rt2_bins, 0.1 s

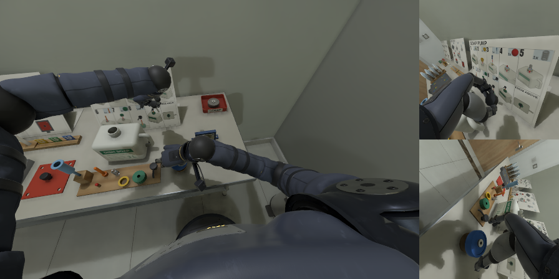R 399 42 901, 43 -5 -90, 10 99 -1, 96, tips 15 -9 124, 24 102 125, 6 102 125, -10 40 66, -21 39 60. L 649 86 1002, 23 -5 -97, -58 -81 -10, 24, tips 15 -27 124, 24 -66 125, 6 -66 125, -10 -43 56, -22 -41 51. Base. Head -16 55. Camera 119 -20 1416, 55 -16 -82, -27 -96 0

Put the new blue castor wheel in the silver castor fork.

0 132 128 121 128 128 128 0 128 128 128 128 128 128 128 128 128 128 128 128 128 128 128 128 128 128 128 128 128 232 128 128 128 128 128 128 128 128 128 128 128 128 128 128 128 128 128 128 128 128
